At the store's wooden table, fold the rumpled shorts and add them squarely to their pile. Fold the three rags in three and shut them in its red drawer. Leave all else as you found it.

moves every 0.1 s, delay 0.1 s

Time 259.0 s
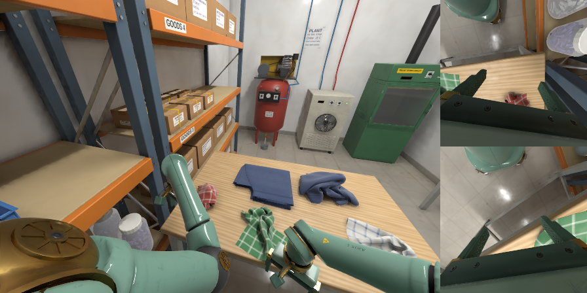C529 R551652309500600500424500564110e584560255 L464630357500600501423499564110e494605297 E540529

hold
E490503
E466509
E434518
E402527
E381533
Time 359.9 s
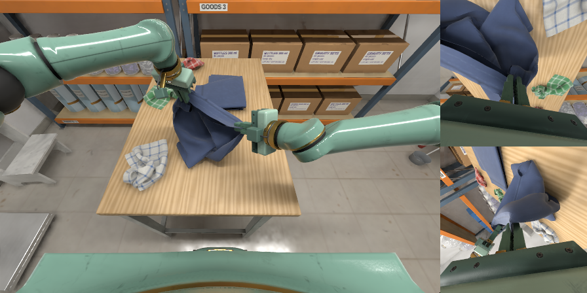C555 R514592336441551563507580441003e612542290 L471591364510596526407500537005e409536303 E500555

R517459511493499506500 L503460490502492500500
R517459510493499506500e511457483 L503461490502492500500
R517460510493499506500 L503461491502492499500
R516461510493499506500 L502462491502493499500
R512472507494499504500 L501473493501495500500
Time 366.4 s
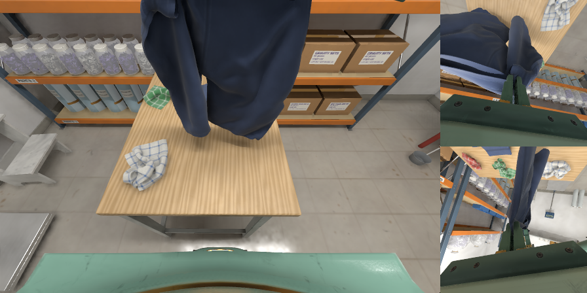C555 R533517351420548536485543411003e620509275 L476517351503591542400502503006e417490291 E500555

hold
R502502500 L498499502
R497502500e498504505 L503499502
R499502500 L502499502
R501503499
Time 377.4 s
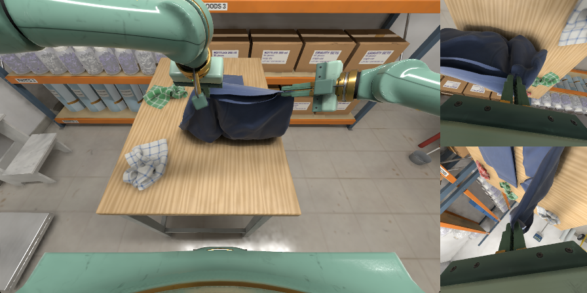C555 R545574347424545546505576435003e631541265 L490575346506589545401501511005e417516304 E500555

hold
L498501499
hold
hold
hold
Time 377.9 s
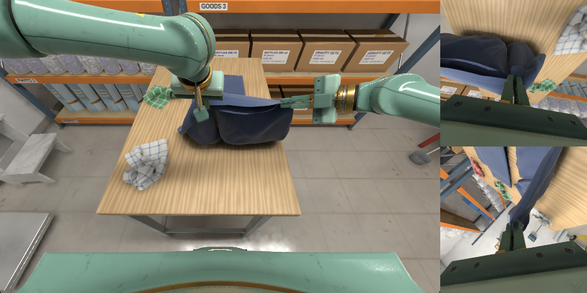C555 R545578343423546544509576436003e632542263 L489579342504590542400500510005e417517304 E500555

hold
L499500500
hold
hold
hold
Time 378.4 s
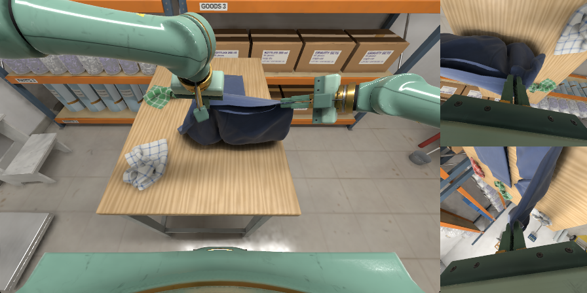C555 R545578343423546544509576436003e632542263 L489579342504590542400500510005e417517304 E500555

hold
hold
R501513487502498498500 L499510488498499500500
R501523476504495497500 L499521477496499500500
R501526471505494496500 L499524473495498501500
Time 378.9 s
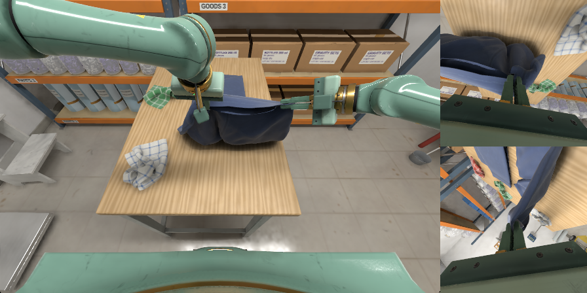C555 R545580341423546544510577437003e632543262 L490581340504591541400501509005e417518304 E500555

R501526470505494496500 L499523473494498501500
R500527471505494496500 L499524473494498501500
R500527471505494496500 L499525473495498500500
R501526471504494496500 L499525473495499500500
R501526471504494496500 L499524472494499501500
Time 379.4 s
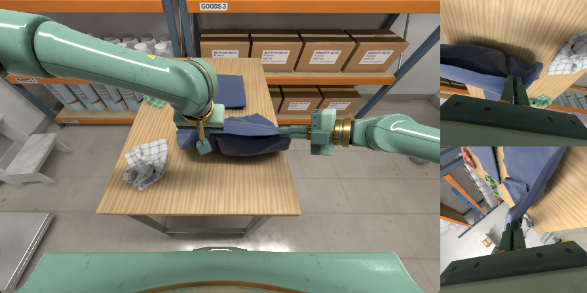C555 R544594327421546541521582446003e635546254 L489594325503594533400501506005e418522305 E500555

R500526471505493496500 L499524473495498501500
R500526471505493496500 L499524473495498501500
R500526470504494496500 L499524472494499501500
R500526470504494497500 L499524472494499500500
R500526470505494497500 L499524472495498500500
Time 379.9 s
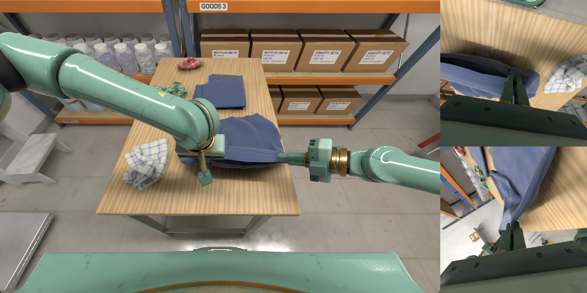C555 R544607312420548536531585456003e636549248 L489607311501597523400500505005e421528307 E500555

R501526470505494496500 L499524472495498501500
R501526470505493496500 L499524472495498501500
R500525470505493497500 L499524473495498500500
R500525471505494497500 L499524473494499500500
R500525473504494497500 L500523474494499501500
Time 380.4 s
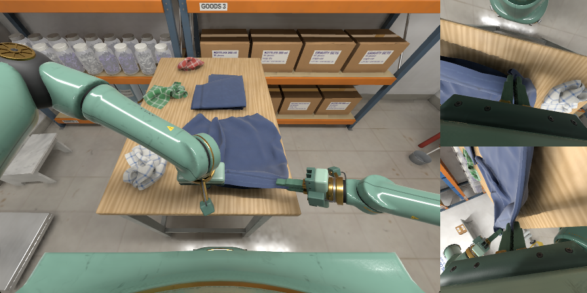C555 R544621298419549532539586468003e636554242 L489620296501599514400501502005e425538308 E500555

R501523483 L505522485495499501500
R502522494501498499500 L511520498496499500500
R502521501 L513519505496500500500
R501520502500500499500 L514518506496500499500
R501520502 L515518505496500499500
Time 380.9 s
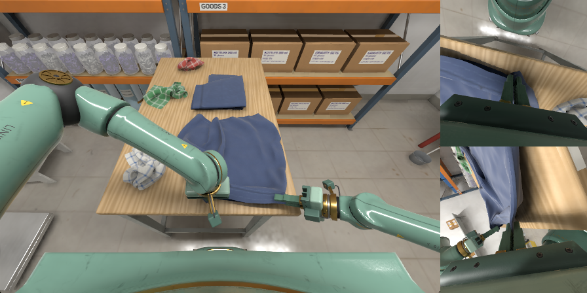C555 R545633291418550530543586474003e633566233 L493631291499600505400499501005e430547308 E500555

R501519503 L514517505497500500500
R501512502 L509511504
hold
hold
hold
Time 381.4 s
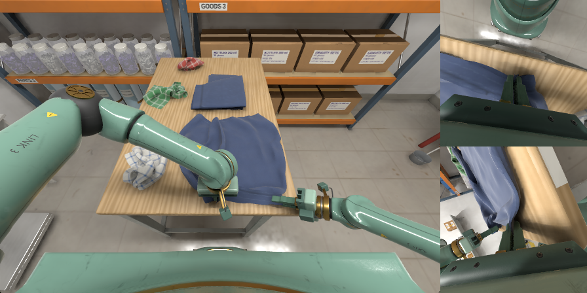C555 R545641293419550530544586474003e629573231 L498638293500600501400500501005e434553307 E500555

L500500499499499500500
hold
L500500500500500500514
L500500500500500500510
hold
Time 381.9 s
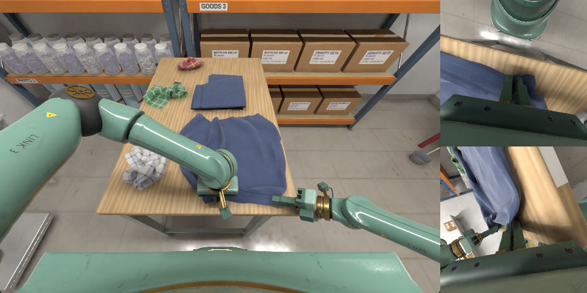C555 R545641293419550530544586474003e630572231 L498638293500600500400500501019e434553308 E500555

hold
L500499500500500500515
hold
hold
L499500499
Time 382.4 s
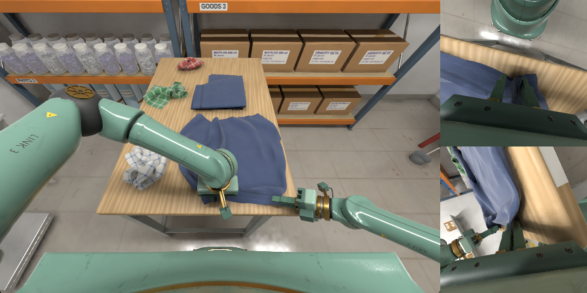C555 R545641293419550530544586474003e630572231 L498638293500600500400500500030e434553308 E500555

L498493499500500500510
L496477500
L490472500500500500506
L481486500
L475499501500500500506
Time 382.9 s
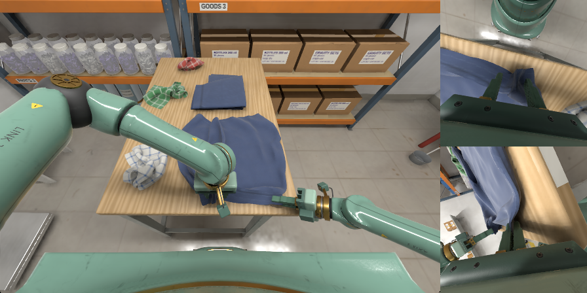C555 R545641293419550530544586474003e629572232 L495630293500600500400500500046e429547308 E500555

R500500500 L472503501
L478502501
L489501500
hold
hold
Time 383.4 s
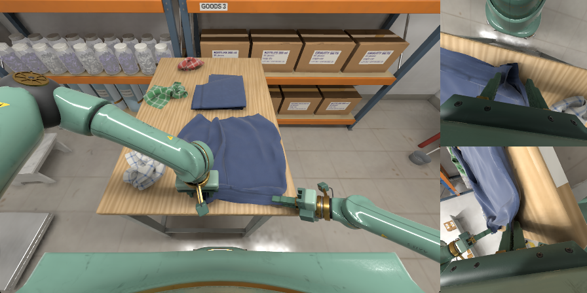C555 R545641293419550530544586474003e630573231 L485631294500600500400500500052e420546307 E500555

hold
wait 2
L499500500
L499501500
hold
L500500500
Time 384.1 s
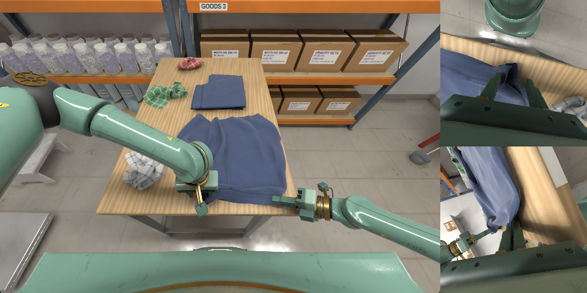C555 R545641293419550530544586474003e630573231 L485632294500600500400500500052e420547306 E500555

hold
L499500500500500500496
L495504499
L489510498500500500496
L486513498
L486513498
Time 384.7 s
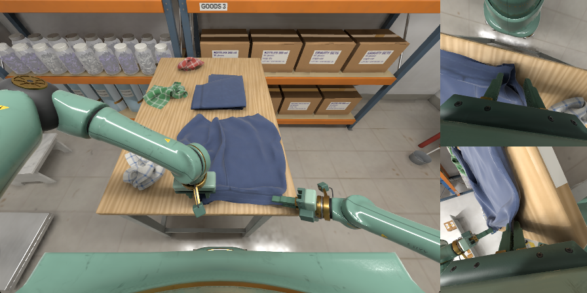C555 R545641293419550530544586474003e630573231 L482635294500600500400500500044e417549305 E500555

L492516498
L499518500
L505514500
L509506499
L512503499
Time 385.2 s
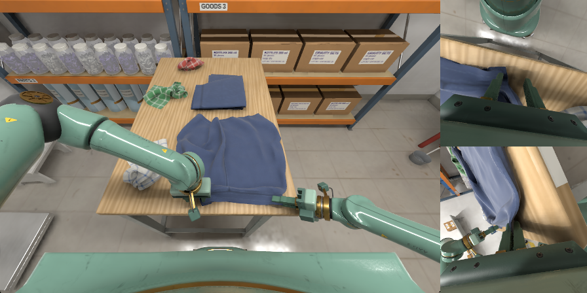C555 R545641293419550530544586474003e630573231 L480642293500600500400500500044e416554304 E500555

L512503500
L508505500
L502508499
L500508499
L499508499
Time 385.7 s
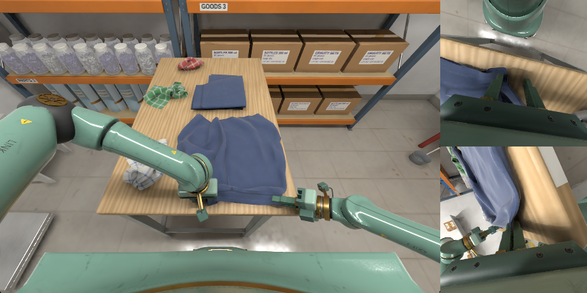C555 R545641293419550530544586474003e630573232 L484643294501600500400501500044e420556305 E500555

hold
hold
L499493499
L498480499
L494475500
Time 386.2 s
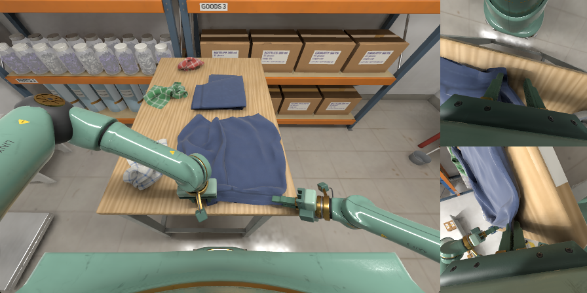C555 R545641293419550530544586474003e630573231 L484642293501600500400501500044e420555305 E500555

L489478500
L492487500
hold
hold
hold
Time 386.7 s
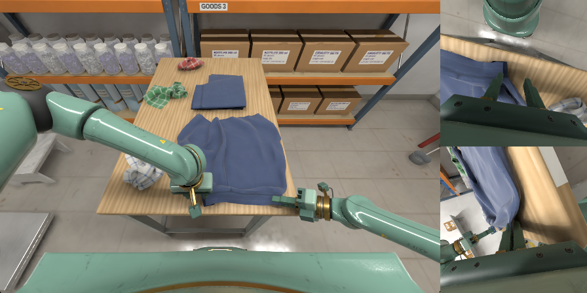C555 R545641293419550530544586474003e630573231 L481633293500600500400500500044e416548305 E500555

hold
L496508504
L493516508
L493518509
L493517508
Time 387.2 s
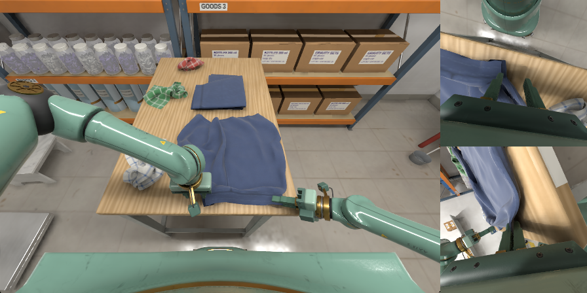C555 R545641293419550530544586474003e630572231 L480637295500600500400500500044e415550304 E500555

L496514505
L499510502
L500508500
L498508499
L491505499
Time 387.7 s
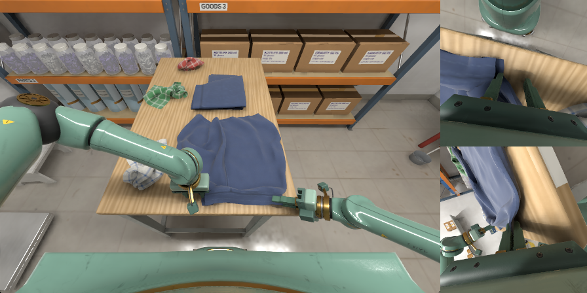C555 R545641293419550530544586474003e630573231 L478644298500600500400500501044e414555303 E500555

L483505499
L479505499
L477505499
L477505499
L477505499
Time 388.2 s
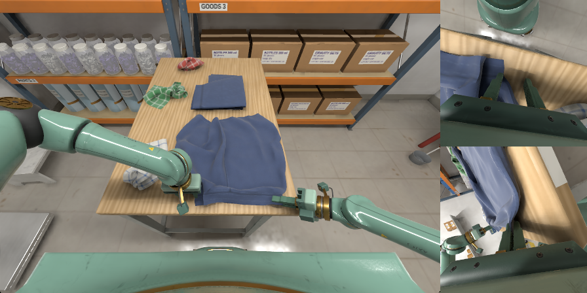C555 R545641293419550530544586474003e629573232 L471644298502600500400502500045e407554300 E500555

L477505499
L477505499
L477505498
L477505498
L477505499
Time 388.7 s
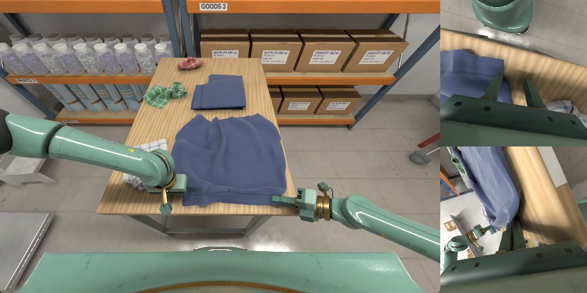C555 R545641293419550530544586474003e629573232 L460644297502600500400502500045e397552295 E500555

L479503499
L487495497
L498485496
L505478496
L506477496
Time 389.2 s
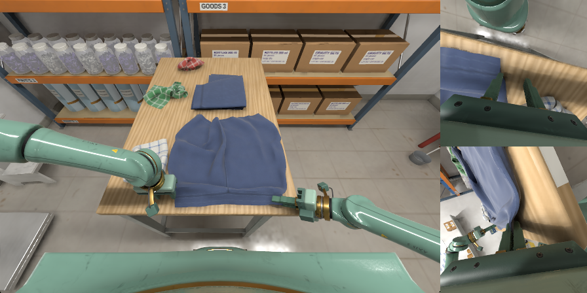C555 R545641293419550530544586474003e630572231 L454641296501600500400501500044e391549291 E500555

L503486498
hold
hold
L500499499
L500499499
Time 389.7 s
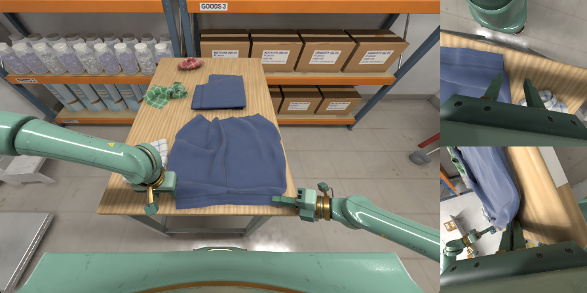C555 R545641293419550530544586474003e630573231 L455635295500600500400500500044e391546292 E500555

L500501500
L504507504
L507512507
L509514508
L508514507
